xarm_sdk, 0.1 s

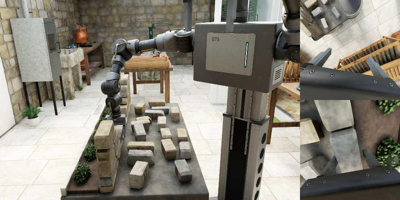R 338 -547 61, 0 1 -100, 69 -72 0, 76. L 544 139 672, 0 0 -100, 0 100 0, 110. Base. Camera 1130 490 702, -68 -66 -32, -69 73 -3
right.set_servo_cartesian([338.4, -546.6, 60.6, -179.7, -0.3, 43.6])
right.set_gripper_position(586)
left.set_servo_cartesian([544.4, 139.4, 671.5, 180.0, -0.1, 180.0])
left.set_gripper_position(850)
base.move(0.0, 0.0, 0.0)

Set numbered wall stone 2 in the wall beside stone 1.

right.set_servo_cartesian([337.9, -546.0, 98.6, -179.9, -0.1, 43.6])
left.set_servo_cartesian([543.7, 139.7, 671.8, 180.0, 0.0, 180.0])
